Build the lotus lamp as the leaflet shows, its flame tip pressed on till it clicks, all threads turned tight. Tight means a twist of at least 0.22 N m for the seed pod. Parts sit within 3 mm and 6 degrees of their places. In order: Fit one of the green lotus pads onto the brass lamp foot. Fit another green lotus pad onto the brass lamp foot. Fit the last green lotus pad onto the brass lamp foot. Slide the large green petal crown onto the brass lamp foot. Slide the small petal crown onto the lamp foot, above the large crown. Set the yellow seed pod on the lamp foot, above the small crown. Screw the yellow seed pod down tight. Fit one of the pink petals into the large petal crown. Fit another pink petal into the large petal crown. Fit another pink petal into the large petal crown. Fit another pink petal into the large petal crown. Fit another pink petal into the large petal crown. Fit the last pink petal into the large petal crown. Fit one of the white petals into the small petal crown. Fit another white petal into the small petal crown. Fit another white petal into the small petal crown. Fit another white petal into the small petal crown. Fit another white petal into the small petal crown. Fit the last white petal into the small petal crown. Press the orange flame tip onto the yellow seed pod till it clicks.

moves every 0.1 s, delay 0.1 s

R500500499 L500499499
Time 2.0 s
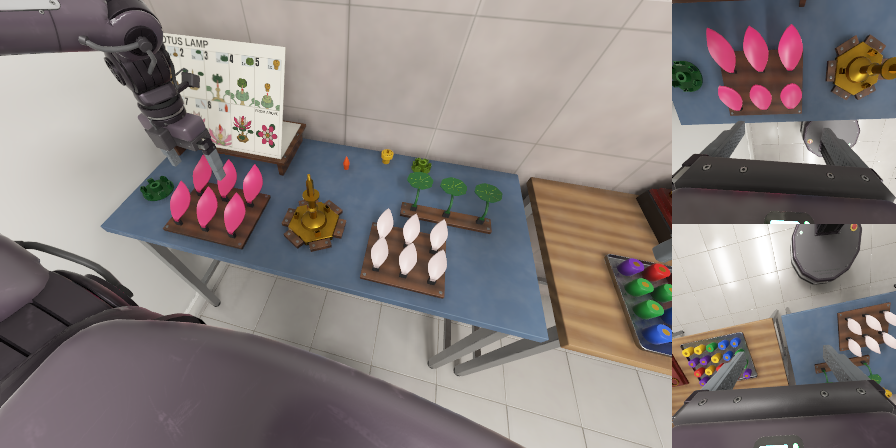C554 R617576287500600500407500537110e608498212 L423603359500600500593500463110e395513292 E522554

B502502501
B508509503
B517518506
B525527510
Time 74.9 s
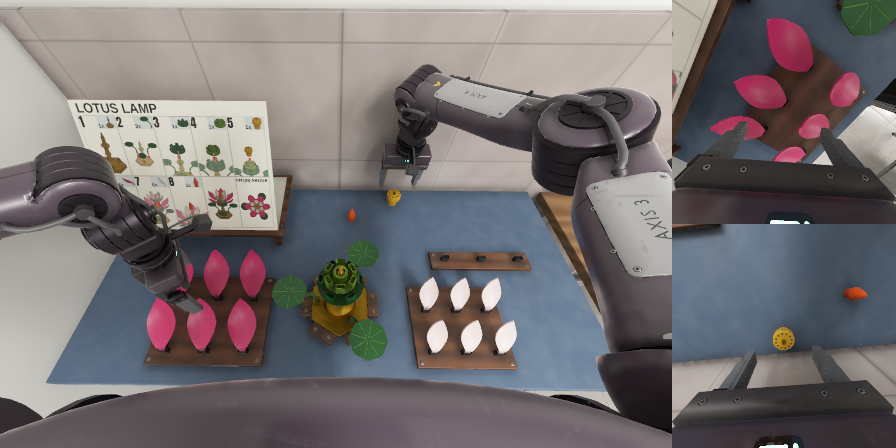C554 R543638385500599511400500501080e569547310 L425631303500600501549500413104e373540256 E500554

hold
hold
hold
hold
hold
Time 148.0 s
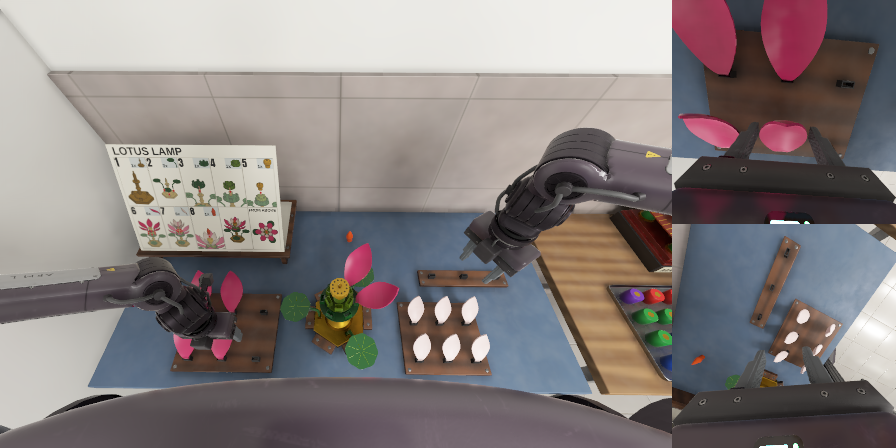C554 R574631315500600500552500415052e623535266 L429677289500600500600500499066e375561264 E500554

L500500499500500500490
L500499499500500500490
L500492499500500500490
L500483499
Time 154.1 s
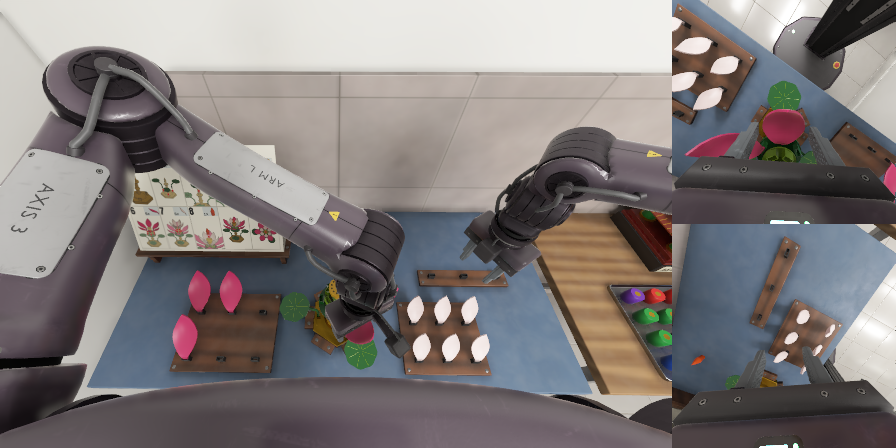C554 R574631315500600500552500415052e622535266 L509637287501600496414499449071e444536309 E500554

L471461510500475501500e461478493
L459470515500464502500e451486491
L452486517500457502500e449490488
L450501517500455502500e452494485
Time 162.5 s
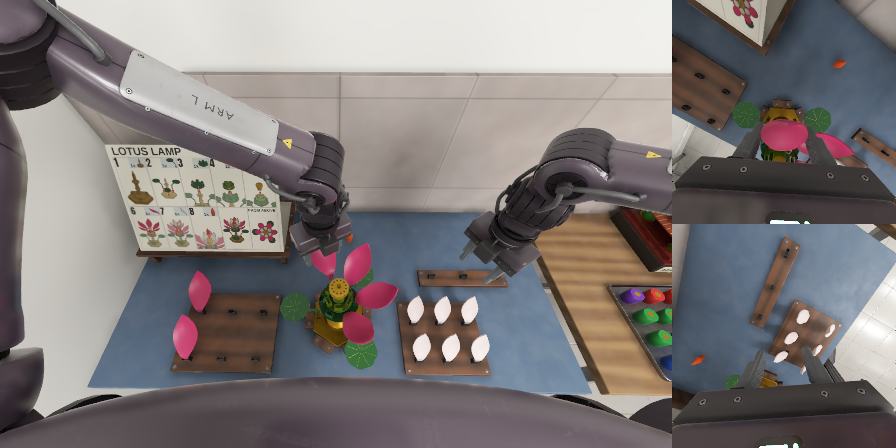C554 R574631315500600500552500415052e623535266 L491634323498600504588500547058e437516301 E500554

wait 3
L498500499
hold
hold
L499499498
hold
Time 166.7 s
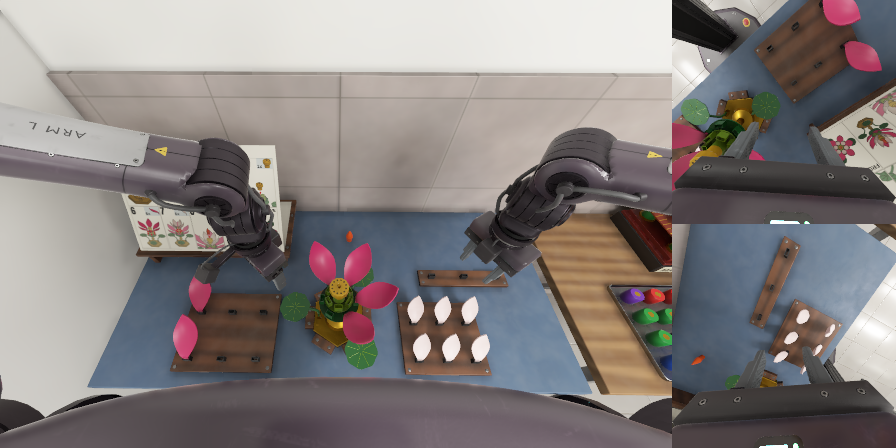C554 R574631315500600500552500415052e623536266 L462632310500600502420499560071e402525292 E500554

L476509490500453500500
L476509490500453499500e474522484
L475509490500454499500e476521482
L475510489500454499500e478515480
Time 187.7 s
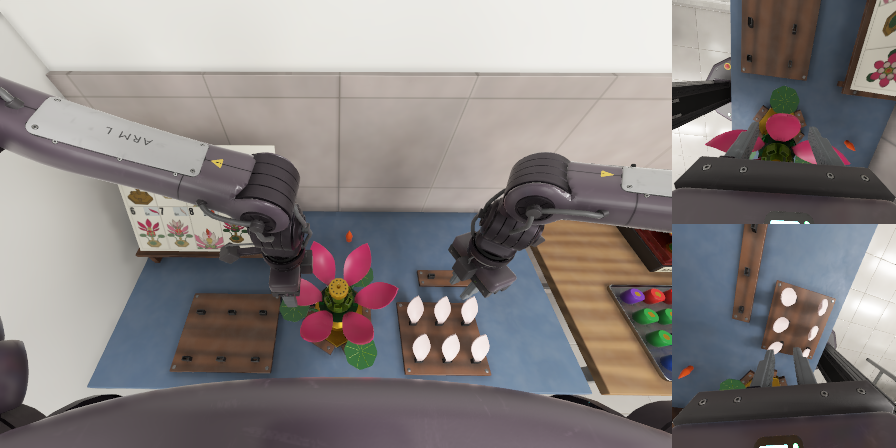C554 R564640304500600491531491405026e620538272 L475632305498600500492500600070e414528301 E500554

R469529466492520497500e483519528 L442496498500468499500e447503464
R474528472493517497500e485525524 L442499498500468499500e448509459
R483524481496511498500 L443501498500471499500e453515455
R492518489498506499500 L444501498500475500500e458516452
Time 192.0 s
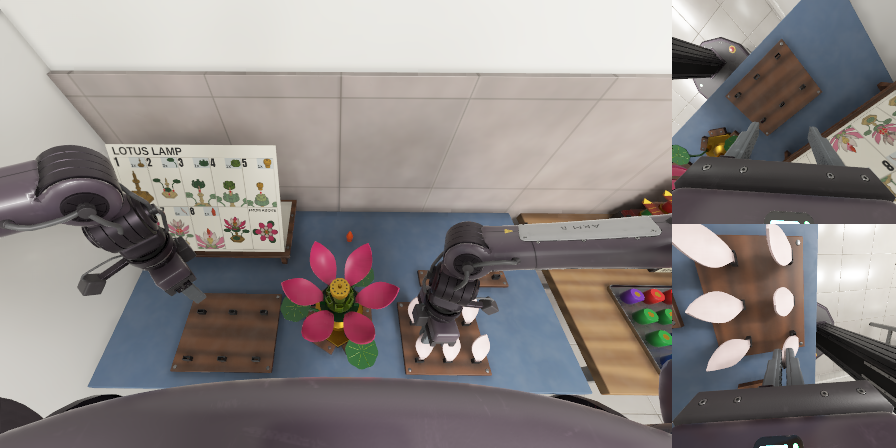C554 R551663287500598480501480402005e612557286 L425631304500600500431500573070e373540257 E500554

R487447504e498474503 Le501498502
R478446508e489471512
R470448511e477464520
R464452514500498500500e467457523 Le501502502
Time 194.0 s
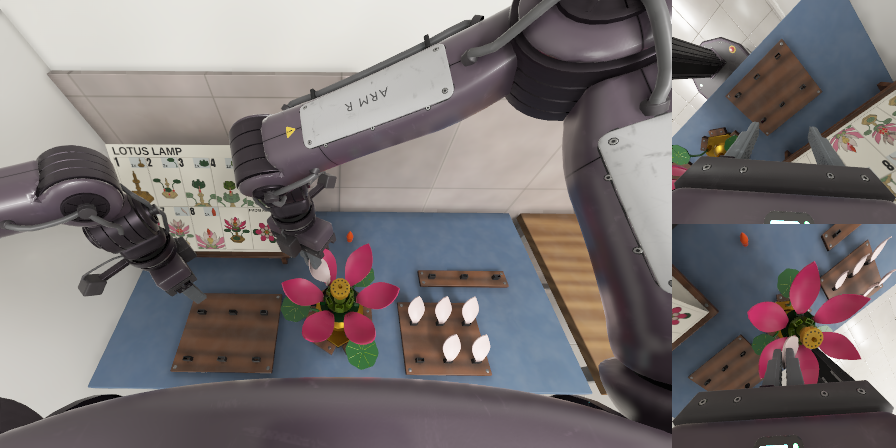C554 R488623312515598490583482448005e543518302 L425631304500600500431500573070e373540257 E500554

hold
hold
hold
hold
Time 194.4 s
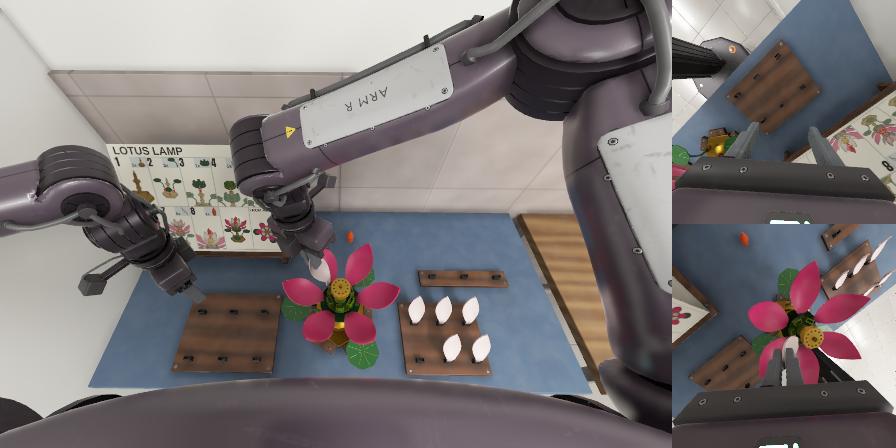C554 R489623312515598490583482448005e543518302 L425631304500600500431500573070e373540257 E500554

R503500498
hold
R502499499
hold
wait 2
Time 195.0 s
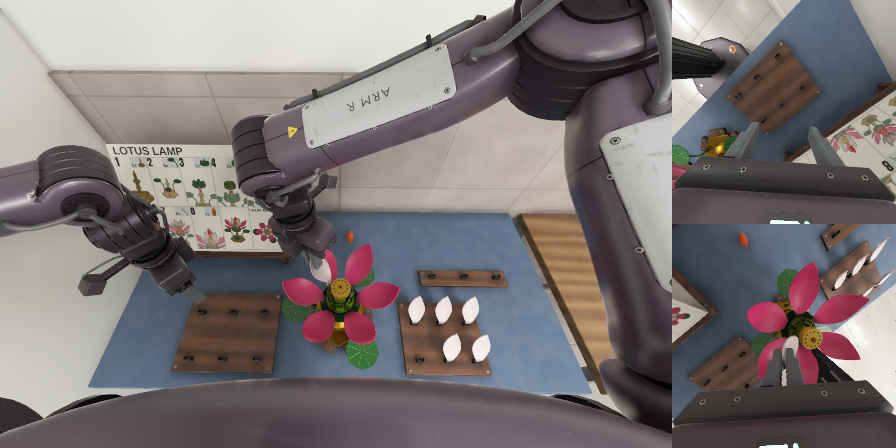C554 R489623312516598490583482448005e543518302 L425631304500600500431500573070e373540257 E500554

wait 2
R502506498
R503512498500499500500
R503515498
R501515498500500500500
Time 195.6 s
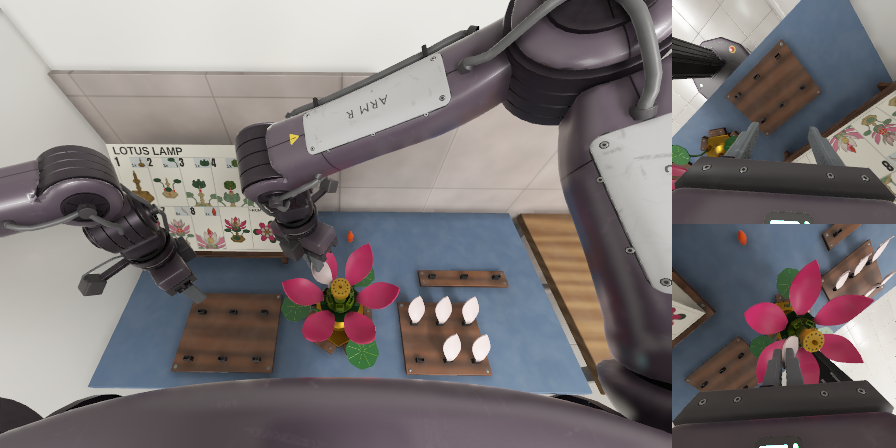C554 R490627312516598490584481448005e543521303 L425631304500600500431500573070e373540257 E500554

R501513498
R501511499
R501509499
R501507499
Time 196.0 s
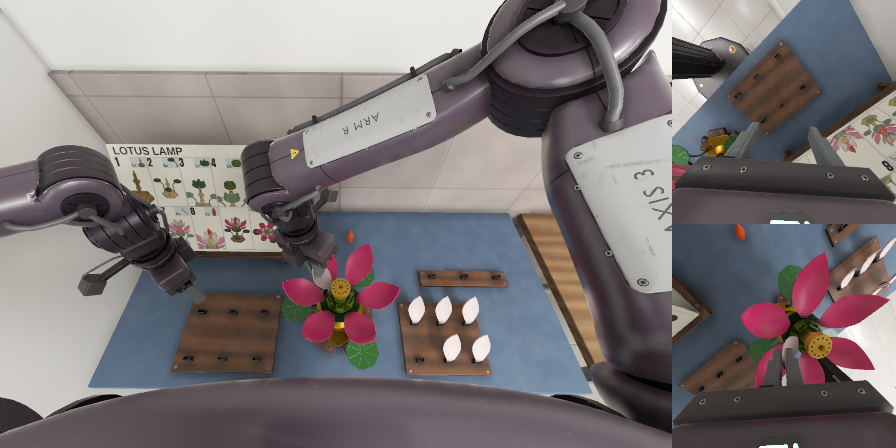C554 R490632312516598490583481448005e542523304 L425631304500600500431500573070e373540257 E500554

R501504499
hold
L501499499
hold
R501501499500500500518
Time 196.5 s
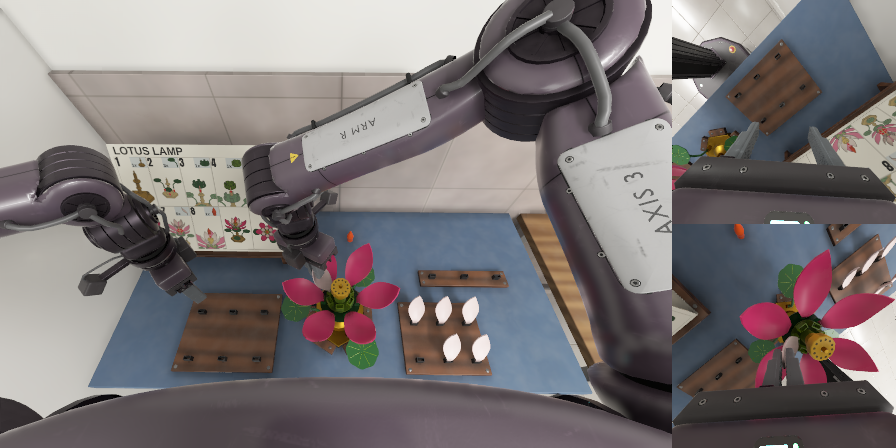C554 R490633312516598490583481448005e541525305 L425631304500600500431500573070e374540257 E500554

hold
hold
hold
hold
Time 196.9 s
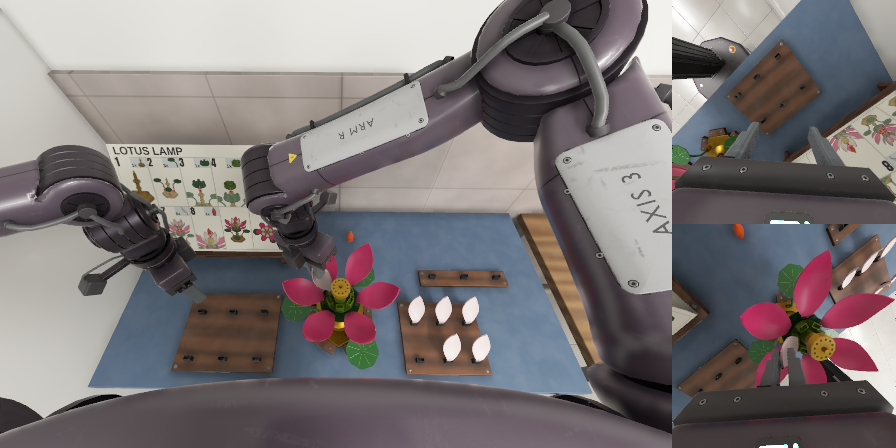C554 R489634312517598489583480448017e540525305 L425631304500600500431500573070e374540257 E500554

hold
R501497499
R500490500
R500480501
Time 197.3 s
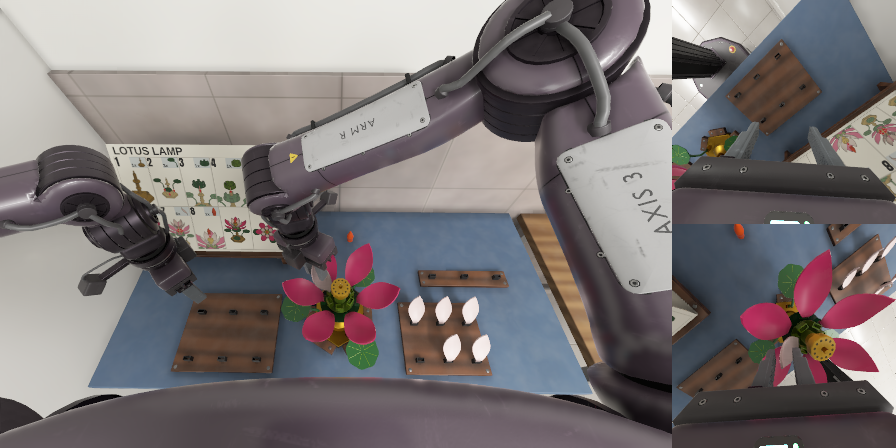C554 R489633312516598490583481448023e541525305 L425631304500600500431500573070e373540257 E500554

R505468501
R516462502e518475491
R536475501500501501500e533480494
R553495499500505501500e546492499
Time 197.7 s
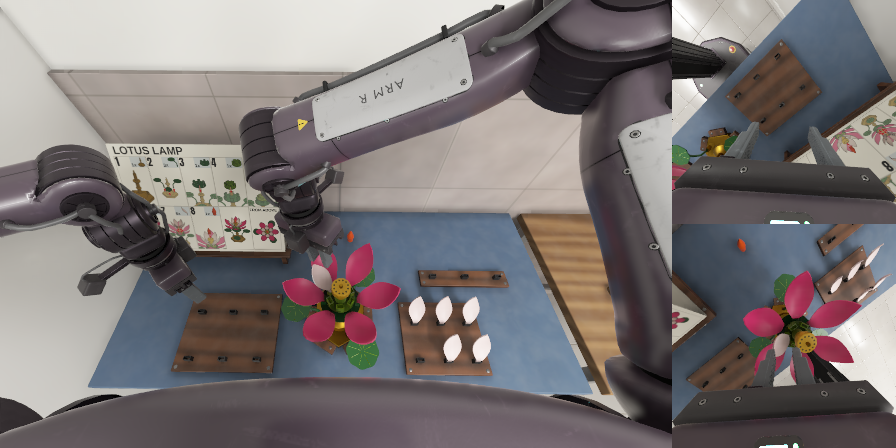C554 R494619314516598490583481448023e546517302 L426631304500600500431500573070e374540257 E500554

R561508498500515500500e554503501
R560513498500524501500e557509499
R558515497500531501500e559512494
R556517497500535500500
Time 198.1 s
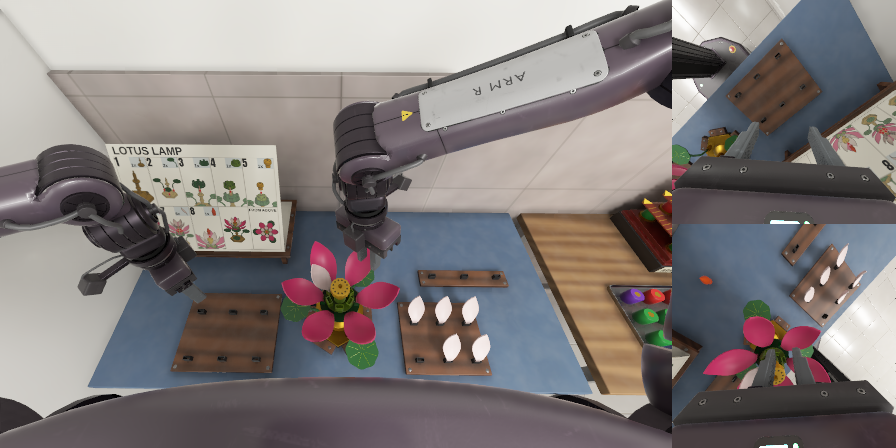C554 R519623313511598486566483427023e570516301 L425631304500600500431500573070e373540257 E500554

R550527497499533499500
R544537497499529499500e542536494
R538545498499524499500e537544495
R534549498498521499500e528545495
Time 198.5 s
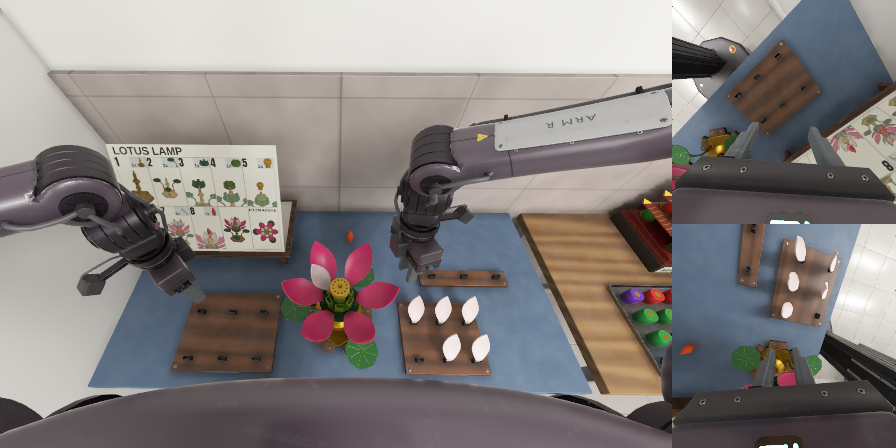C554 R542640313503598481521481404023e597532297 L425631304500600500431500573070e373540257 E500554

R528552496498517499500e519543496
R521552494499513499500e513540497
R512545492500508500500
R505536492501503500500
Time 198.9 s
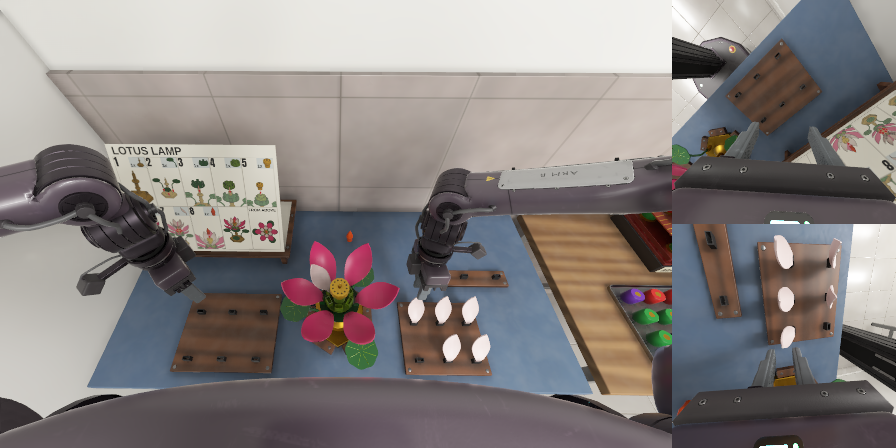C554 R551662311499598478500478402023e602549295 L425630304500600500431500573070e373540257 E500554

R501526494
R499518496
R500509497e498510501
R501502498
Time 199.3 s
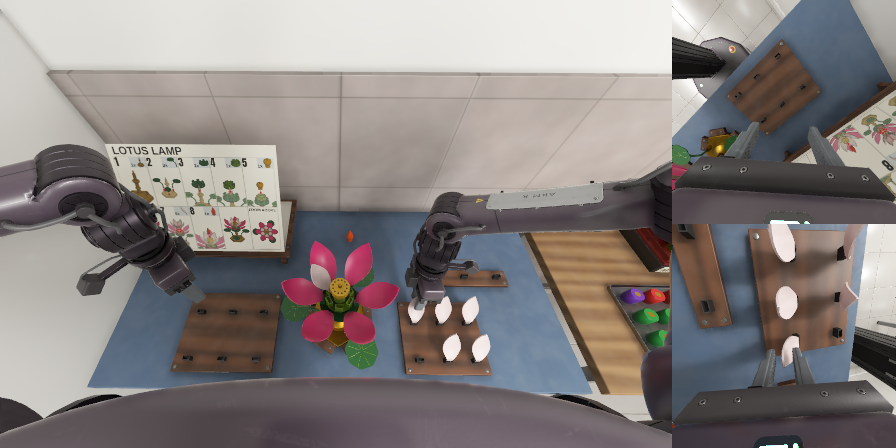C554 R552671309500598479500479402023e601554296 L425631304500600500431500573070e373540257 E500554

hold
hold
R500499499
hold
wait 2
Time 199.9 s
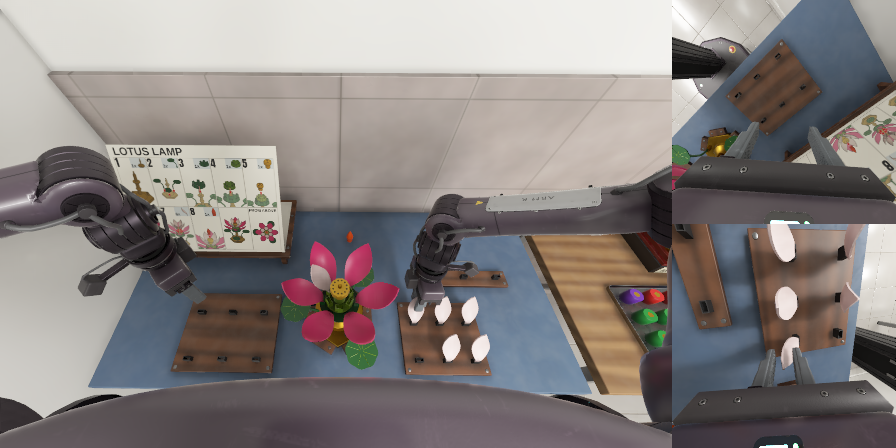C554 R552671309500598479500479402023e602556296 L425631304500600500431500573070e373540257 E500554

hold
R499500499
hold
hold
hold
R501499499500500500476
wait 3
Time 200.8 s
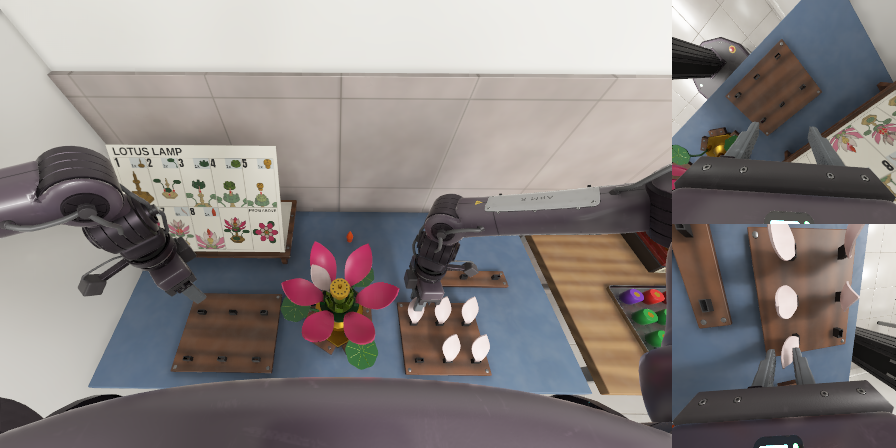C554 R551671309500598479500479402023e602556296 L425631304500600500431500573070e373540257 E500554

hold
hold
hold
R500500500
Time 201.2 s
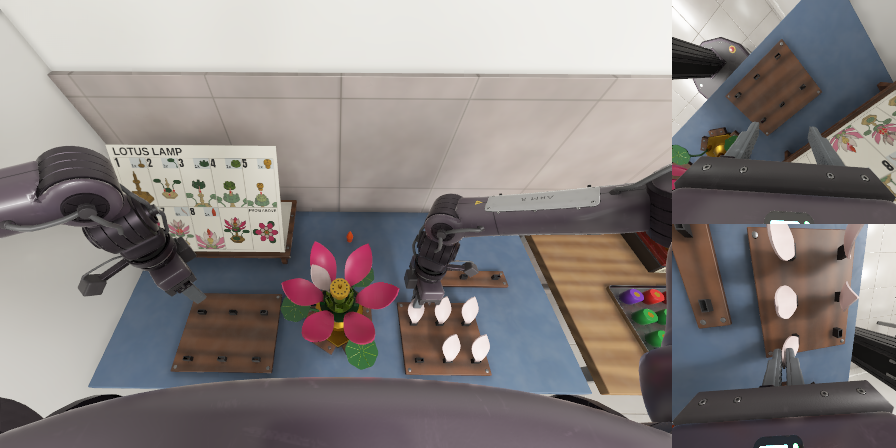C554 R551671309500598478500478402005e602556296 L425631304500600500431500573070e373540257 E500554

R500496500
R500488500
R500476500
R499464499501499500500
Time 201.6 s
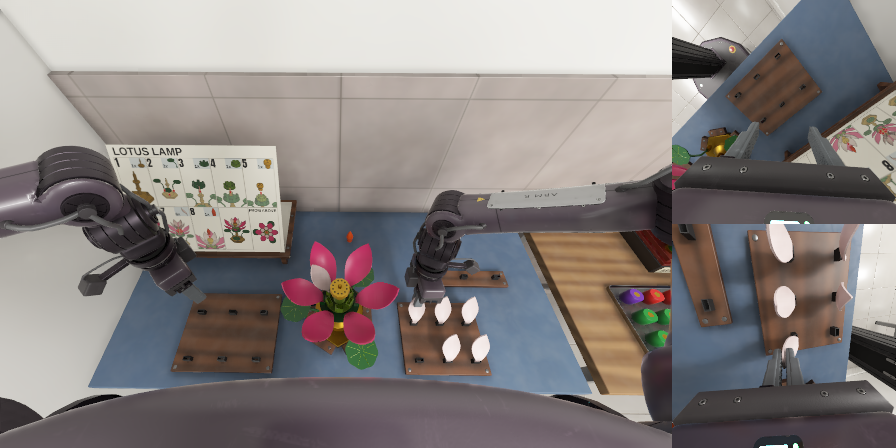C554 R551668309500598478500478402005e602555295 L425631304500600500431500573070e373540257 E500554

R495454497501495501500
R489446496501489501500e501472497
R484442496501485501500e496469500
R481442495502483502500e492470500
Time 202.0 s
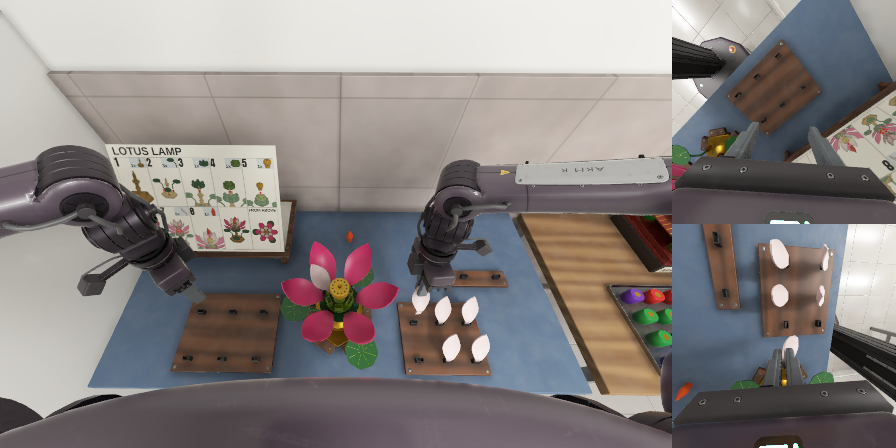C554 R548646309501598481512481402005e605544292 L425631304500600500431500573070e373540257 E500554

R478443495502480502500e487461501
R475445494502477502500e479454501
R469450493503471502500e471453502
R462457492503464502500e465461505
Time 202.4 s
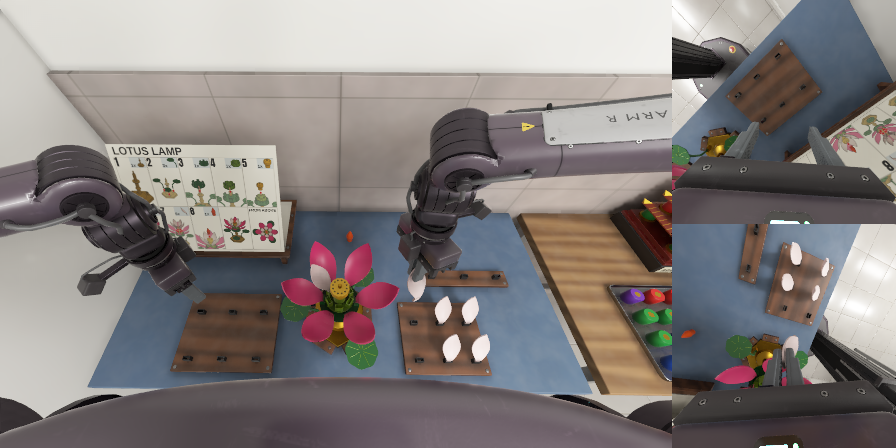C554 R535619306504599487549487414005e597522292 L425631304500600500431500573070e373540257 E500554

R456468491503459501500e457470510
R452482490503456500500e450478514
R451492491503454500500e445483513
R451496491502454499500e442486509
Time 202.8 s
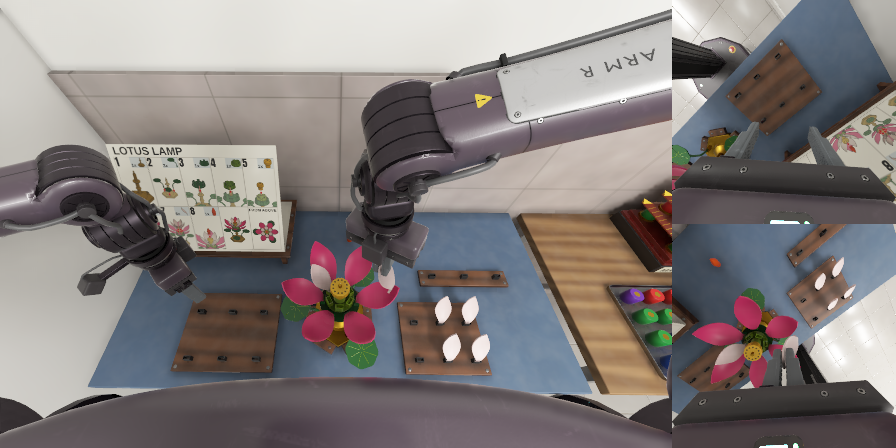C554 R517610303509599495588489454005e582513296 L425631304500600500431500573070e373540257 E500554

R451498490501454498500e438488503
R451500490501454496500
R457509490501459496500
R466525492500468497500
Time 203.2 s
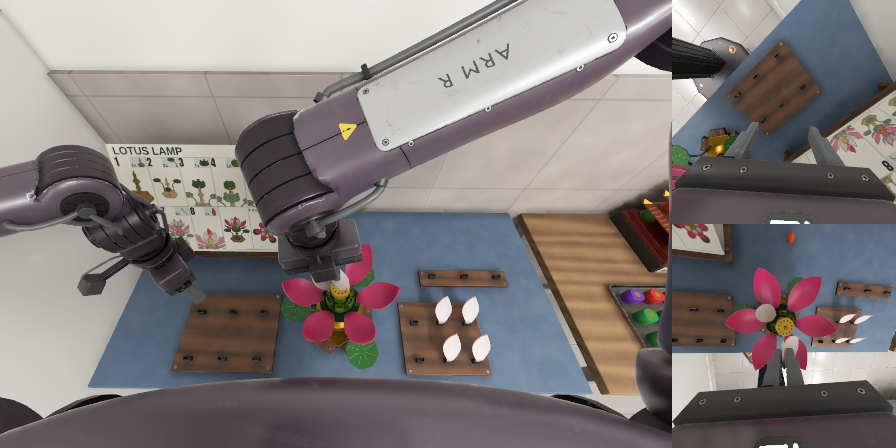C554 R495610299515599505596484522005e555507297 L425631304500600500431500573070e373540257 E500554

R480532496500480498500e465519506
R493528499500491500500
R501518499
R502507499
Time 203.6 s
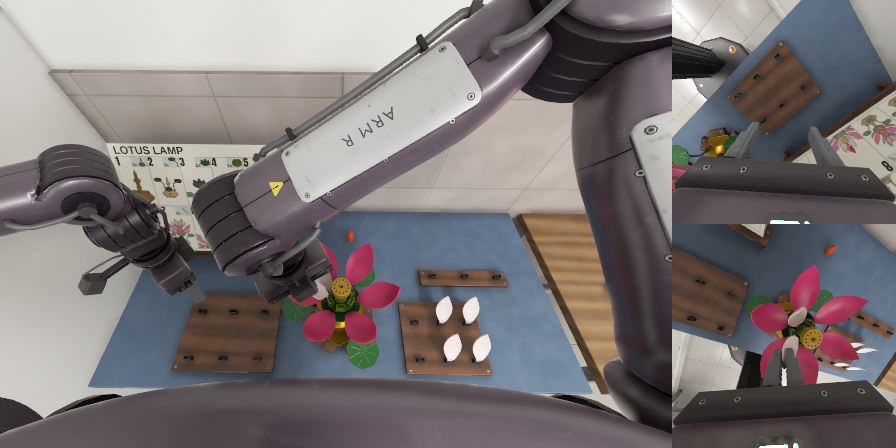C554 R488622297516598508587482546005e539513298 L426631304500600500431500573070e374540257 E500554

hold
hold
hold
hold
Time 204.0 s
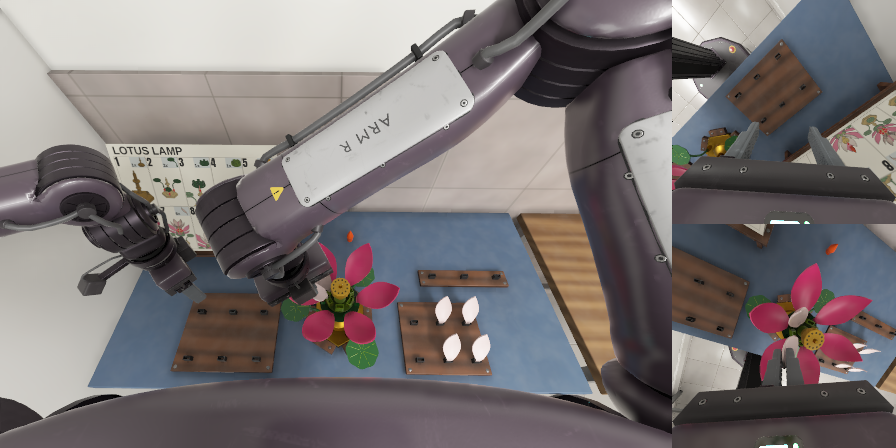C554 R487623297516598508587482546005e539513299 L425631304500600500431500573070e374540257 E500554

hold
hold
hold
R502499498
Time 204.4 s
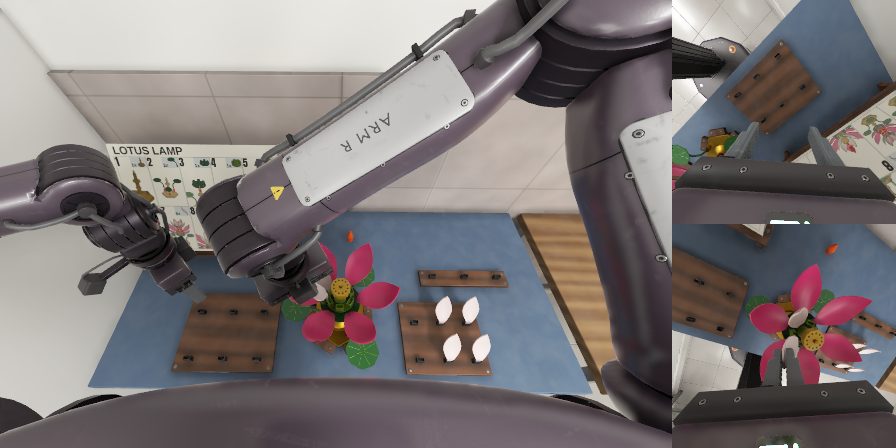C554 R488623297516598508587482546005e539513299 L425631304500600500431500573070e373540257 E500554

hold
R502500499
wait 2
R501499499
hold
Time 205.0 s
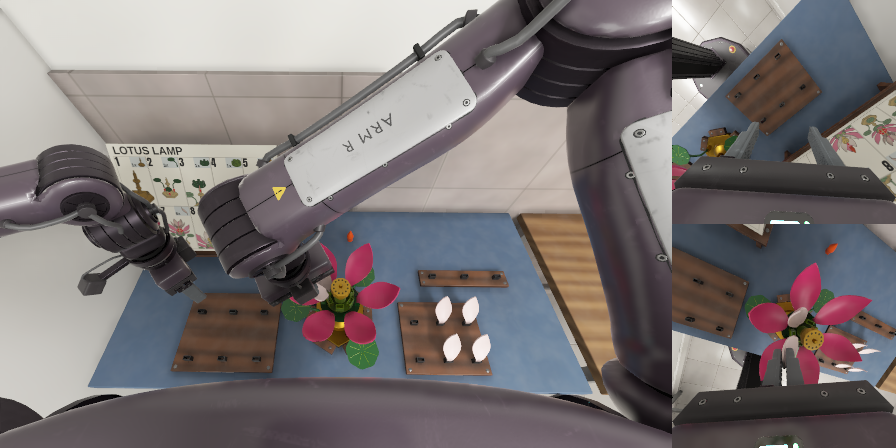C554 R488623297516598508587482546005e539513299 L425631304500600500431500573070e374540257 E500554

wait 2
R503505499501500499500
R505511499
R504514499501501499500
R503515499
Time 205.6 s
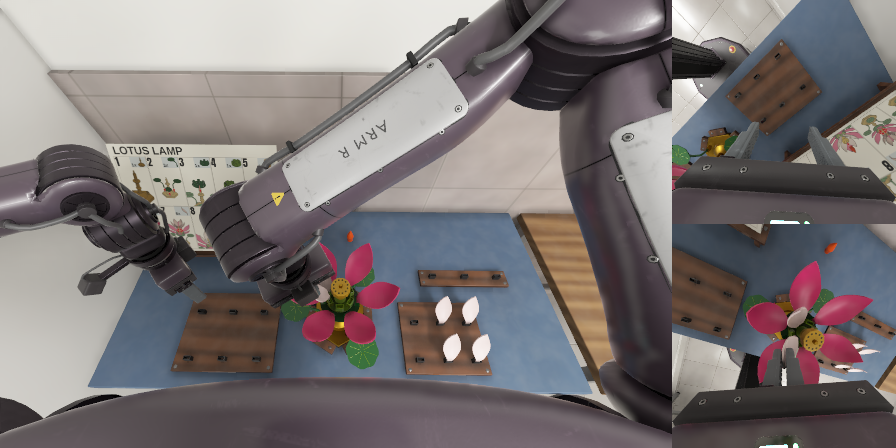C554 R489626298517598509587481546005e537516300 L425631304500600500431500573070e374540257 E500554

R501513499
R501511499
R501509499
R501508499
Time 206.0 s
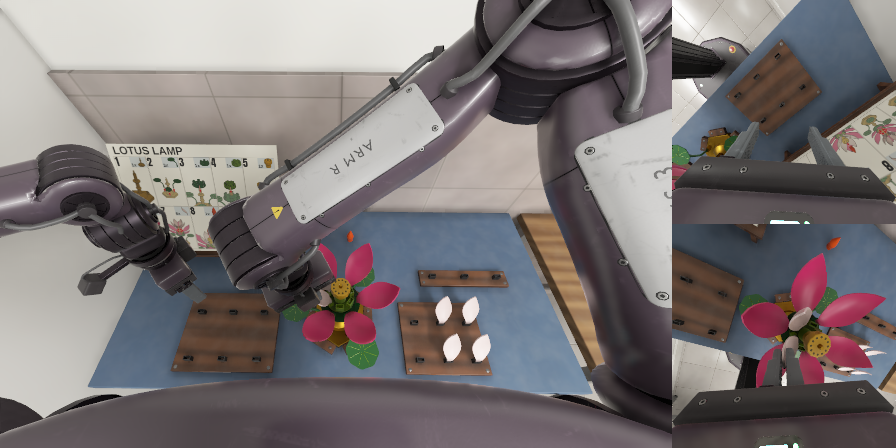C554 R489632298518598509587480545005e535519301 L425631304500600500431500573070e374540257 E500554

R501504499
R501501499
hold
hold
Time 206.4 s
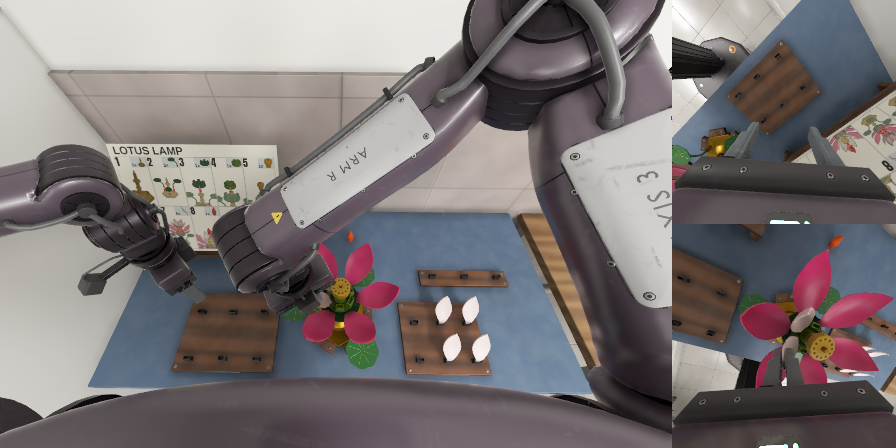C554 R489633298518598510587480545005e535520301 L425631304500600500431500573070e374540258 E500554

R501501499500500501518
hold
hold
hold
hold
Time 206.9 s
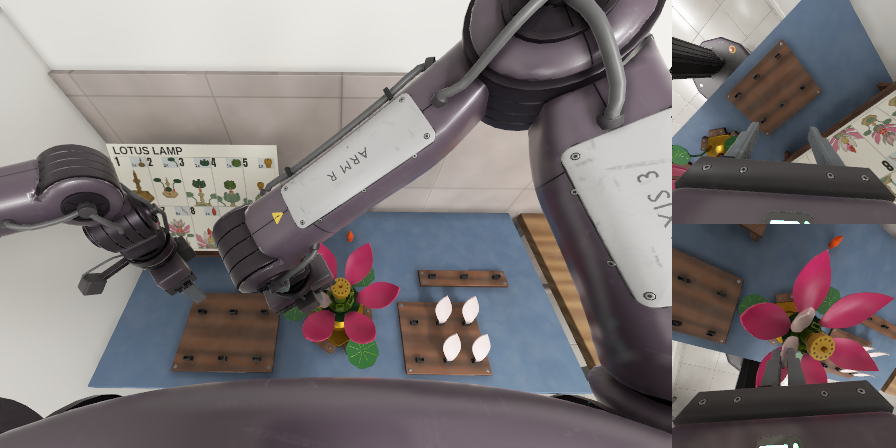C554 R489633298517598510587480545015e535520301 L425631304500600500431500573070e374540258 E500554

R501499499
R500494498
R499485497
R502474496500503500500
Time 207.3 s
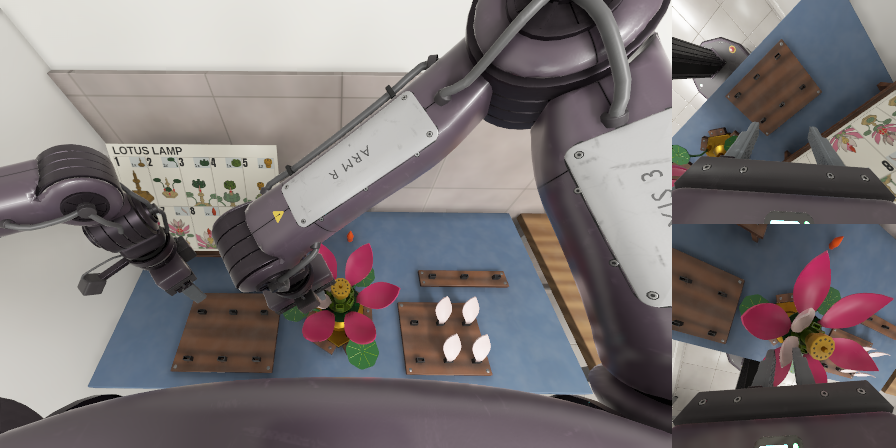C554 R489632297517598510587481545023e535519301 L425631304500600500431500573070e374540257 E500554

R508462495500509501500
R524467494500519503500
R545486494500532505500e555497506
R558503494500540505500e564506507
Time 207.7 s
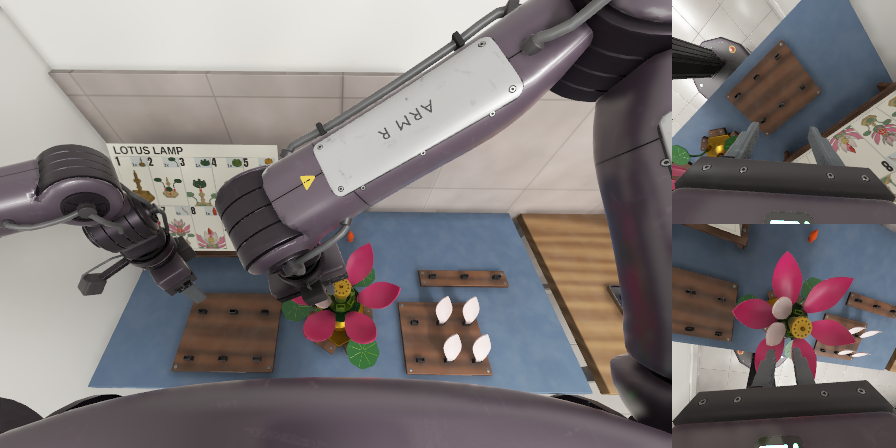C554 R499619296515599505597485517023e554513301 L426631304500600500431500573070e374540258 E500554

R561510494499542504500e567514503
R560512494499542503500e568517496
R558512494498542502500e567517487
R557515493497541501500e565519480
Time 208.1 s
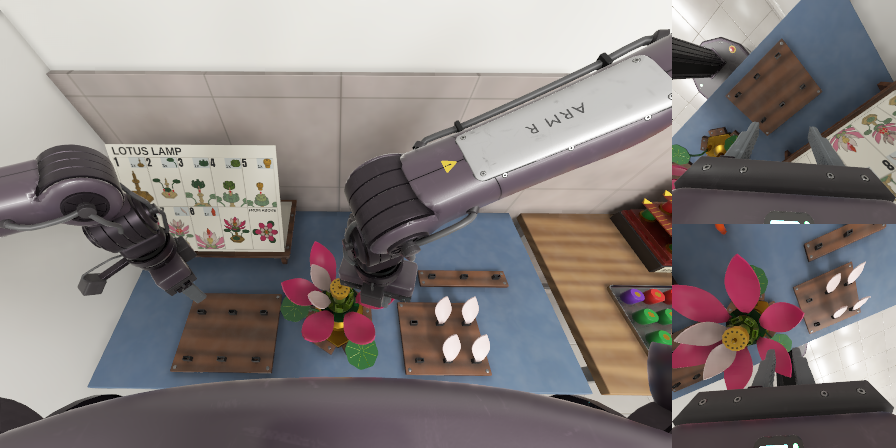C554 R522623294510599497592490462023e576518300 L425631304500600500431500573070e373540257 E500554

R555521493497539500500e560522476
R553527494497537499500
R549534495497534498500e546534474
R546538496497532498500e541539472
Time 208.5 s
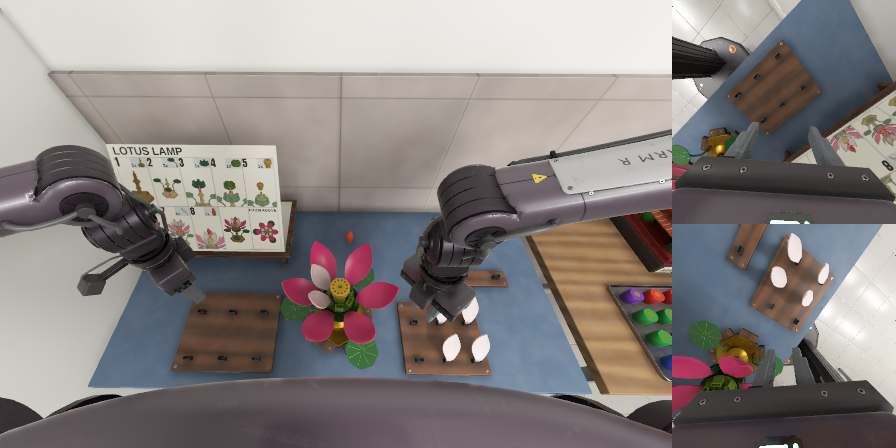C554 R548636292504599486550486414023e608532287 L425631304500600500431500573070e373540257 E500554

R545539496496532497500e537538469
R542541495497529497500e528540469
R536544493497525497500e521538474
R525543492498517498500e509531484
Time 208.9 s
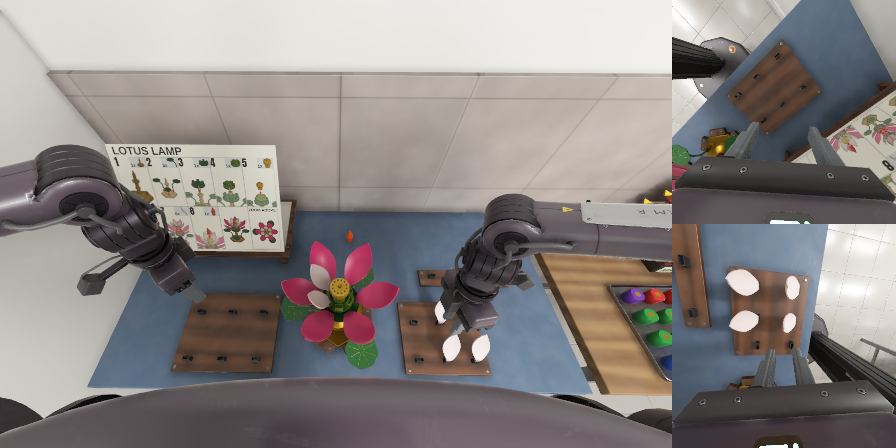C554 R566655290500598479507480402023e621549274 L425631304500600500431500573070e372540257 E500554

R512539492499508499500e501525496
R503531493e498518502
R499521495e497511504
R498512497e497507504
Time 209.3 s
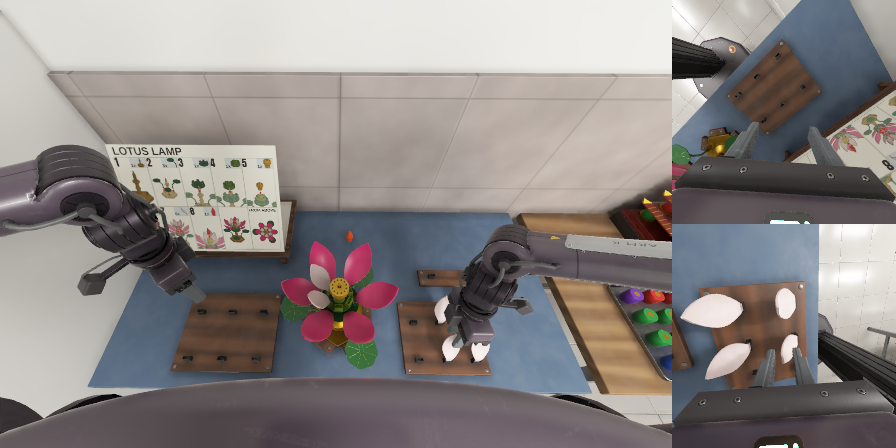C554 R569670287499598478500478402023e621558273 L425631304500600500431500573070e373540257 E500554

R499505498
hold
hold
hold
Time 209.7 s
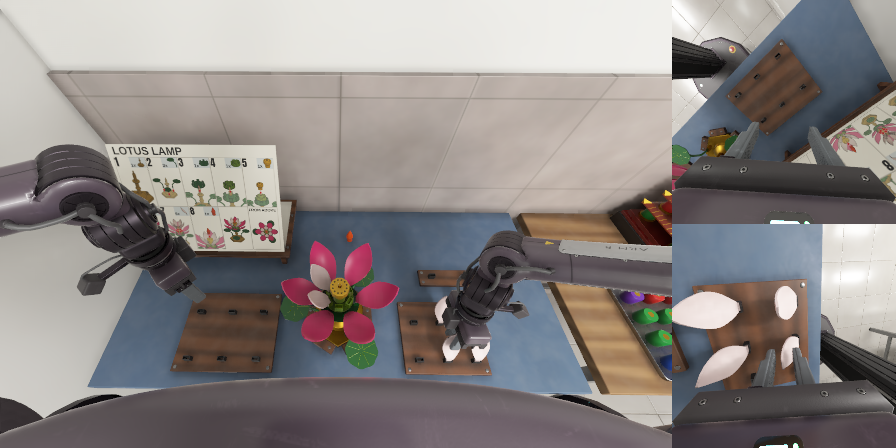C554 R569671287499598479500479402023e621558273 L425631304500600500431500573070e373540257 E500554

hold
hold
hold
R499499499
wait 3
R499500499500500500476
hold
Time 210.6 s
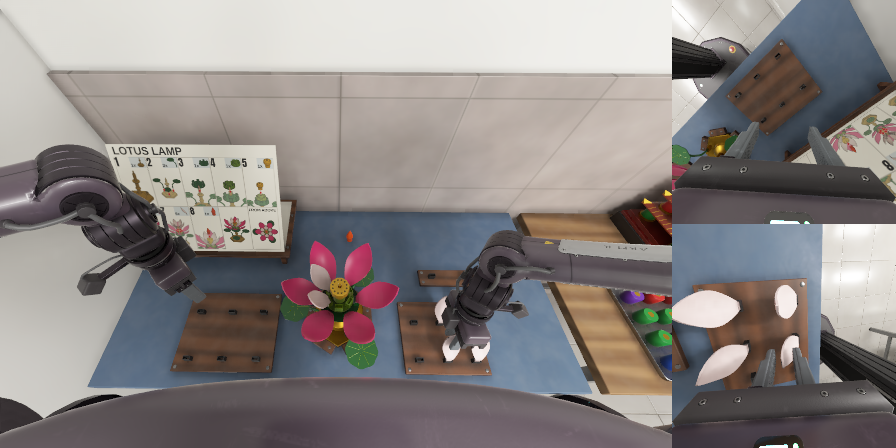C554 R569671287499598479500479402023e621559274 L425631304500600500431500573070e373540257 E500554

hold
hold
hold
hold
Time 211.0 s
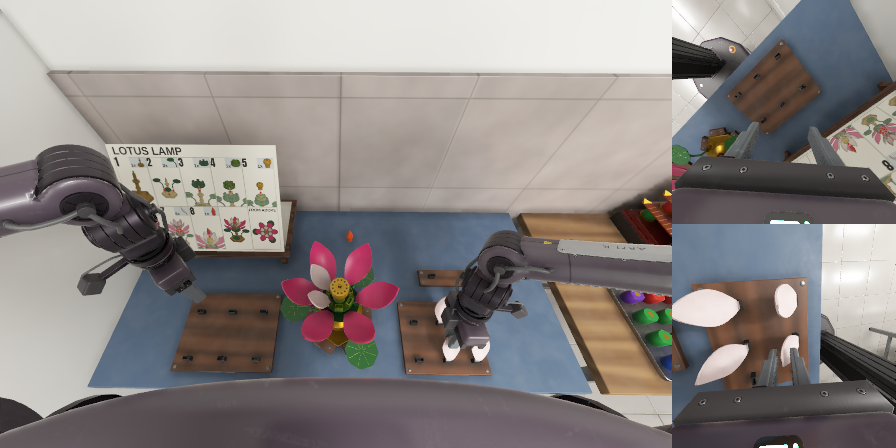C554 R568671287499598478500478402006e621559274 L425631304500600500431500573070e373540257 E500554

hold
hold
R501495500
R501487500
R499475500
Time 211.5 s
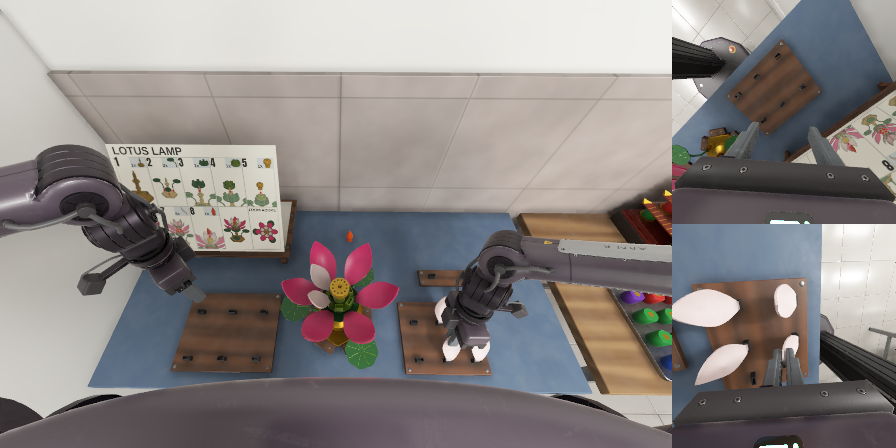C554 R568669286499598478500478402005e622558273 L425631304500600500431500573070e373540257 E500554

R497463501
R489456504
R476453511500501499500
R466453516e482476530 Le500499502
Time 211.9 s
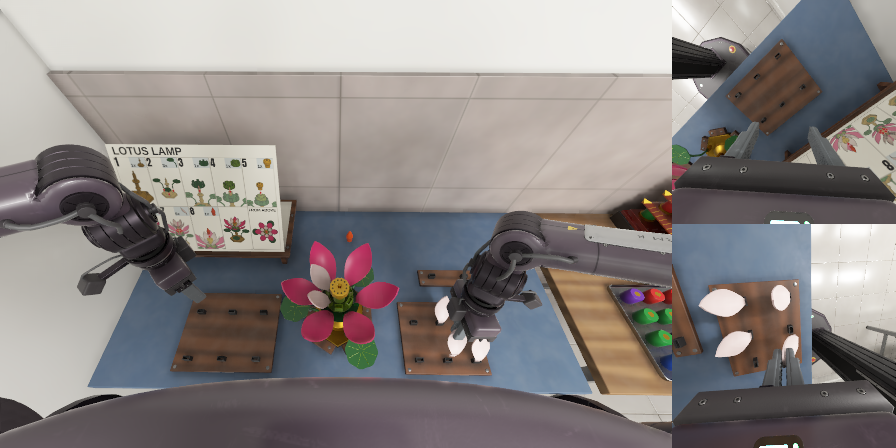C554 R565653289499598479499479402005e622552273 L425631304500600500431500573070e372540258 E500554

R462454518500500500500e475463536
R461455519500500500500e470457534
R461455518e466456529
R462455518500501500500e467459522
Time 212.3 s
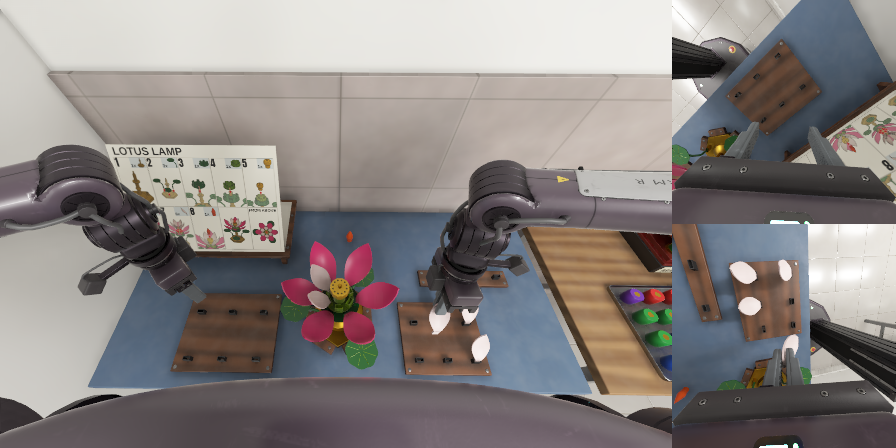C554 R548632297500598480499480402005e610534286 L425631304500600500431500573070e373540257 E500554

R462456518e465459516
R458463520501500501500e461466517
R453473524501501500500e457479521
R449483526501501500500e452490524
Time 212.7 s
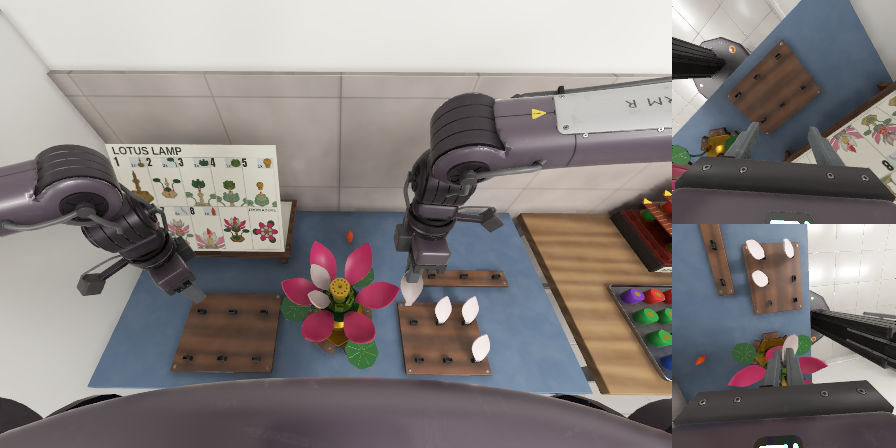C554 R532616305500598481498481402005e598522292 L425631304500600500431500573070e373540257 E500554

R447492527e449496523
R450503524
R459517520501501501500
R473524513
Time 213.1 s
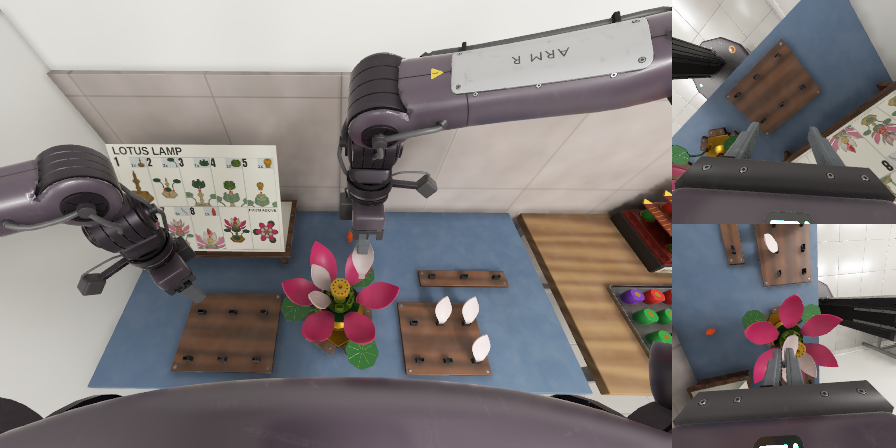C554 R507613317500598481497481402005e571521303 L425631304500600500431500573070e373540257 E500554

R489525505
R500518501
R503508499
hold
